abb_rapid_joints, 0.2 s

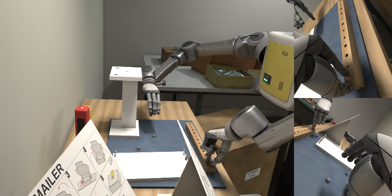R joints 59 57 -81 83 -19 45 77, 611 -109 95, 1 47 -88, -1 88 47, 98, tips 9 -6 134, 25 109 135, 7 108 136, -11 109 131. L joints 84 82 -130 134 -6 -14 56, 451 230 58, 23 6 -97, -26 97 0, 6, tips 16 -34 134, 16 -67 136, 7 -47 80, -11 -44 71. Torso joints 682. Base. Camera 805 1023 590, -13 -93 -35, -99 12 6
T_ROB_R: MoveAbsJ [59.0,56.7,-81.2,83.0,-19.1,45.0,76.6], vmax, fine, tool0;
T_ROB_R: g_MoveTo 98.2;
T_ROB_R: Set_thumb [9.4,-6.0,133.5];
T_ROB_R: Set_index [24.7,108.6,135.5];
T_ROB_R: Set_middle [6.8,108.2,135.6];
T_ROB_R: Set_ring [-11.2,108.8,131.4];
T_ROB_L: MoveAbsJ [84.0,81.8,-130.3,133.5,-6.2,-14.0,55.9], vmax, fine, tool0;
T_ROB_L: g_MoveTo 6.5;
T_ROB_L: Set_thumb [15.9,-34.3,134.3];
T_ROB_L: Set_index [16.5,-66.7,136.0];
T_ROB_L: Set_middle [7.1,-47.3,80.2];
T_ROB_L: Set_ring [-11.1,-43.8,71.2];
Set_torso [682.4];
Set_base [0.0,0.0,0.0];

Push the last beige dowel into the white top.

T_ROB_R: g_MoveTo 98.5;
T_ROB_R: Set_thumb [9.0,-6.5,133.6];
T_ROB_R: Set_middle [6.8,108.4,135.6];
T_ROB_R: Set_ring [-11.1,109.0,131.3];
T_ROB_L: g_MoveTo 0.0;
T_ROB_L: Set_thumb [16.9,-39.3,134.3];
T_ROB_L: Set_index [17.5,-59.7,136.0];
T_ROB_L: Set_ring [-11.1,-43.8,71.3];
Set_base [0.0,-0.1,0.0];
